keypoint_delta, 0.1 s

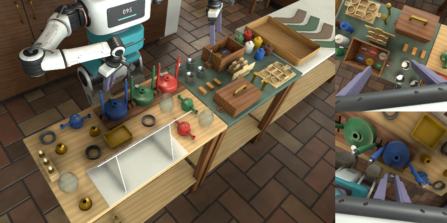R -191 916 914, -20 97 11, -51 -1 -86, 22. L 348 830 1272, 24 97 -9, -36 0 -93, 128. Base. Camera 1059, 8 76 65, 100 -10 0

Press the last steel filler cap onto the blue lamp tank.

R502526503498501491508501508 L500500500 B500500500
